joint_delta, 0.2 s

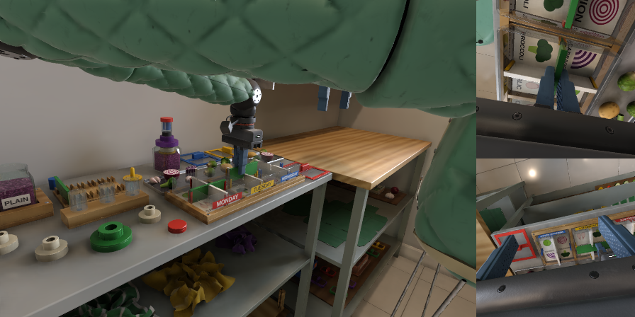R joints 98 38 -79 144 -74 95 -72, 410 -61 1109, 0 0 -100, 0 100 0, 110. L joints 94 36 -105 122 86 -78 -4, 608 50 908, 0 0 -100, 100 0 0, 6. Torso joints 654. Base. Camera 112 603 1164, 65 -71 -29, -72 -69 6

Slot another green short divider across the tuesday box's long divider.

L495500498499494503500494 B500500500
